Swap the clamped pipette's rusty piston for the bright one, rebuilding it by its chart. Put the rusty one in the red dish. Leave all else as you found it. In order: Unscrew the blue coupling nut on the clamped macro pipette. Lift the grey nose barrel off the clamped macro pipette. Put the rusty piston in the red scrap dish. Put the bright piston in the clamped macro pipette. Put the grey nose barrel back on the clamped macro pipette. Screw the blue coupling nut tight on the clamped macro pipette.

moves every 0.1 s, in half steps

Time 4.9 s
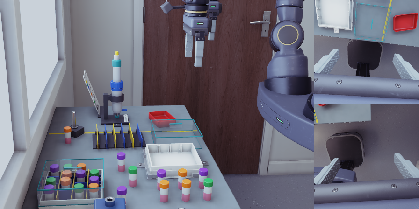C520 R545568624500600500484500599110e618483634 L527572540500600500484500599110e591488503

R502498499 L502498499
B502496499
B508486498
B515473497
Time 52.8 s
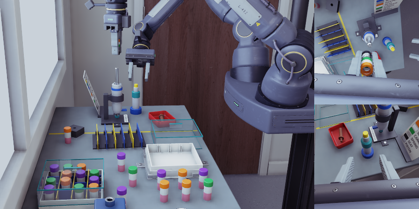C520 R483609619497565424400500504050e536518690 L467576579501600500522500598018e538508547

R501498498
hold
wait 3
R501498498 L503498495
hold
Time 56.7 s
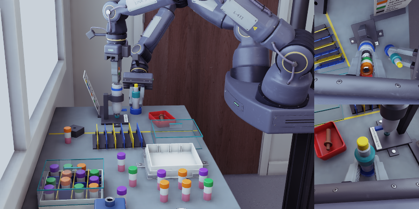C520 R482628600497564424400500504025e521533683 L466601581500600500522500598018e533515549

L503526497
hold
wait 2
L505514496
L505510496499500498514
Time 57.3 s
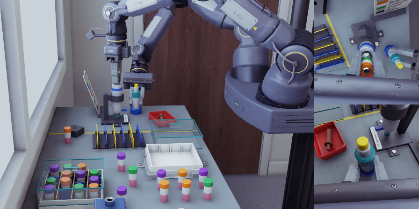C520 R482628600497564424400500504025e521533683 L466601581500600501521499598018e533515549

L505508496
hold
hold
L502500499
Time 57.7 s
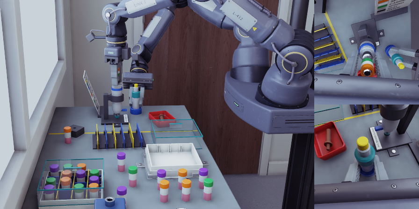C520 R482628600497564424400500504025e522533683 L467602581501600500521500598032e533516549

hold
hold
L502490499
L502478499
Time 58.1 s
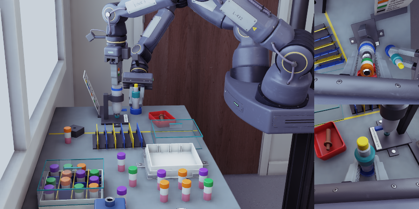C520 R481628600497564424400500504025e522533683 L467602581501600500521500598032e533515549

L504454499
R502498499 L505434496
R502492499 L509424489
R502484499 L520426475500500500518
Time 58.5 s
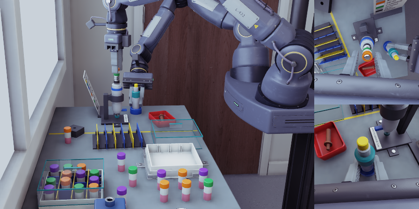C520 R481628600497564424400500504025e522533683 L467590580501600500522500598032e536511548

R501464496 L537440455
R500442494 L553458436
R497420490 L562472422
R494402487 L565476417
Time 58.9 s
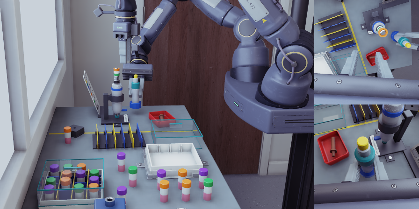C520 R481617599497565424400500504025e525525682 L477580568501600500522500598042e546500539

R491390484 L565478417
R491390484 L565478419
R489388485 L565478419
R488392481500498500500 L565478419
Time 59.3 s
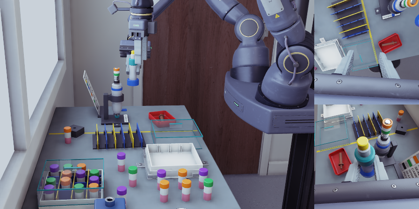C520 R479594596497565424400500504025e533510677 L490575551500600500522500598050e560491527

R480402469500492500500 L562480422
R469414455498486499500e488488455 L557480428
R458434440498482499500e465508448 L546484444
R457458434500484500500 L531490463
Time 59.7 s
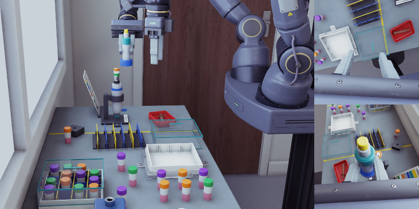C520 R472576587504564423400500496025e532507669 L501572537500600500522499598050e573487520

R462482445500490500500 L514496483
R474494464498496501500 L505498496
R488498483498498501500
hold
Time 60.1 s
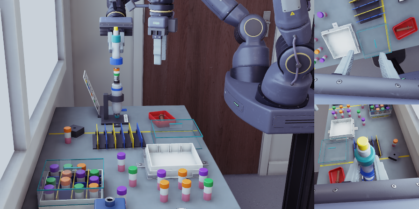C520 R466574579508564424400501490025e526511662 L503571535501600500522500598050e575486519

hold
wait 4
R502500501 L501498502
hold
L502500501
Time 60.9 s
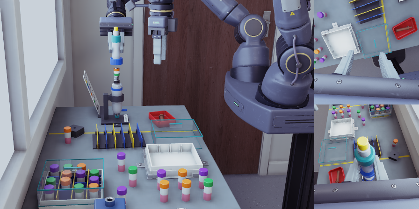C520 R466574579508564424400501490025e526511662 L503571535501600500522500598050e575487519

R502498501
hold
R502502501 L502498501
R502508499
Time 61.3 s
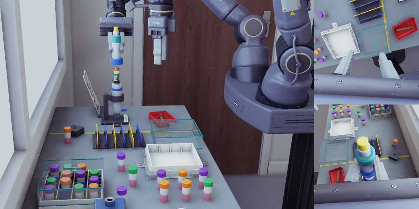C520 R466574579508564424400501490025e526511662 L503571535501600500522500598050e575486519

R502518499
R502526499
R502530501
R504526501
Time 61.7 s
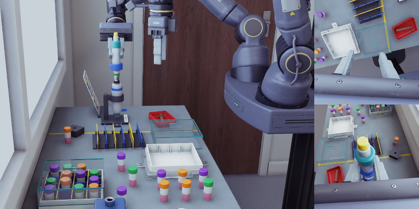C520 R466580579508564424400501490025e524513662 L503571535501600500522500598050e575486519

R504518499
R502510499
R501506502
hold
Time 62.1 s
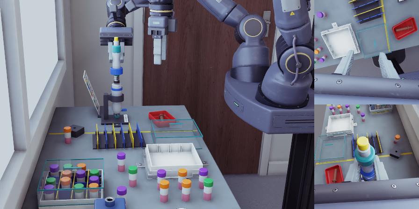C520 R466583579508564424400501490025e523514663 L503571535501600500522500598050e575486519

R502498499
hold
hold
R502498501
R502500501
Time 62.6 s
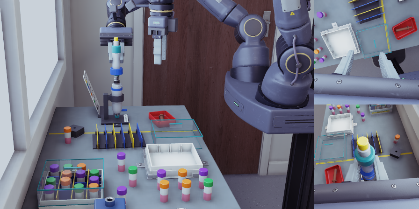C520 R466583579508564424400501490025e523514662 L503571535501600500522500598050e575486519

R502506501
R502514499
R502526499
R502536499
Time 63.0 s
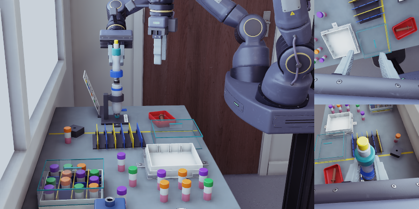C520 R466586579508564424400501490025e522516663 L503571535501600500522500598050e575486519

R502538501
R502532501
R502524501
R502518501501500502500
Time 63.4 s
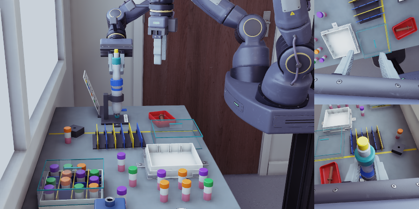C520 R467593579508564424400501490025e520519663 L503571535501600500522500598050e575486519

R501512502
R501506502
hold
hold
R502498499
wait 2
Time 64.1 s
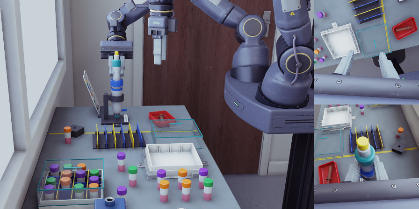C520 R467594579508564424400500490025e520520663 L503571535501600500522500598050e575487519

hold
R502498501500500500521
hold
hold
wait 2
